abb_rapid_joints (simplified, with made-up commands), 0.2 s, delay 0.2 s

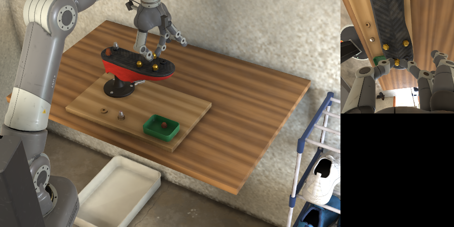R joints 13 29 -11 75 -22 92 -17, 633 -211 217, -1 0 -100, 83 -55 -1, 10, tips 0 -18 174, 30 95 176, 0 15 177, -30 108 171. Torso joints 683. Camera -823 -575 1211, 75 17 -64, 19 -98 -3
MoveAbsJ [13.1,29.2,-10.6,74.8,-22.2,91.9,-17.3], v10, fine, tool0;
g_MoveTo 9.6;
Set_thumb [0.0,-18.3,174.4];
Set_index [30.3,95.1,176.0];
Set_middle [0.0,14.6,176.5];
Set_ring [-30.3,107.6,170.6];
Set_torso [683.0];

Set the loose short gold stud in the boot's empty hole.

MoveAbsJ [13.4,34.5,-13.8,66.8,-20.6,95.2,-5.1], v200, fine, tool0;
g_MoveTo 0.0;
Set_thumb [0.0,3.9,164.0];
Set_middle [0.0,-20.4,156.6];
Set_ring [-30.3,107.8,170.5];
